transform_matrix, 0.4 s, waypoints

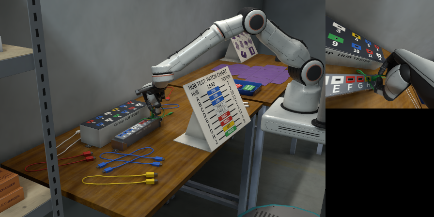R 646 324 949, 0 -26 -97, 82 -55 15, 0, tips 23 50 154, 27 75 156, 9 62 98, -14 58 88, -30 56 79. Base. Camera -184 1638 1560, 48 -80 -36, -86 -51 1
matrix: 0.573 0.820 -0.004 0.646 0.791 -0.554 -0.260 0.324 -0.215 0.146 -0.966 0.949; gripper: 0.000; thumb: 0.023 0.050 0.154; index: 0.027 0.075 0.156; middle: 0.009 0.062 0.098; ring: -0.014 0.058 0.088; little: -0.030 0.056 0.079
base: 0.000 0.000 0.000

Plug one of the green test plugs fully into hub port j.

matrix: 0.574 0.819 -0.003 0.643 0.787 -0.552 -0.277 0.322 -0.228 0.156 -0.961 0.935; thumb: 0.026 0.061 0.150; index: 0.028 0.065 0.152; middle: 0.009 0.062 0.095; ring: -0.014 0.059 0.084; little: -0.030 0.057 0.078
